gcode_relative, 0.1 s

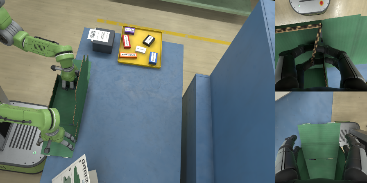R 392 -237 869, 0 0 -100, -100 -1 0, 126, tips 19 -74 147, 18 74 147, -18 74 147, -18 -74 146. L 387 99 828, 9 -1 -100, 11 99 1, 0, tips 18 -9 130, 18 -23 134, -18 0 126, -18 16 132. Base. Camera 641 -627 2064, 6 52 -85, 99 11 13

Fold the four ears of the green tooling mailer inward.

T1 G91 G1 X2.0 Y-0.4 Z-1.0
